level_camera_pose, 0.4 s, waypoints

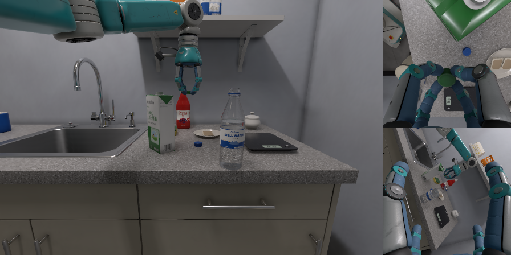R 230 -111 38, -59 7 80, 76 -26 59, 126, tips 0 -73 123, 72 0 123, 0 72 123, -72 0 123. L -9 5 555, 1 100 1, -70 0 71, 20, tips 0 16 122, 16 0 122, 0 -18 122, -17 0 121. Camera 210, 0 22 98, 100 0 0
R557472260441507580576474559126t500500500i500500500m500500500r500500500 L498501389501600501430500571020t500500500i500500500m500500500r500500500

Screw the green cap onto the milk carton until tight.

L485491393500600500400500496005t500475482i465500472m500537470r535500472
